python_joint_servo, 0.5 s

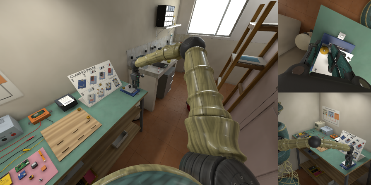R joints 120 41 32 78 123 62 168, 858 -447 57, -1 0 -100, -49 87 0, 34. Torso joints 594. Base. Camera 124 -45 634, 67 -40 -62, -51 -86 0
arm.servo_j([2.094, 0.712, 0.564, 1.369, 2.148, 1.088, 2.935])
arm.gripper.move(0.034)
torso.move(0.594)
base.move(0.000, 0.000, 0.000)

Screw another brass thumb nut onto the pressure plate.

arm.servo_j([2.132, 0.706, 0.569, 1.384, 2.151, 1.126, 2.916])
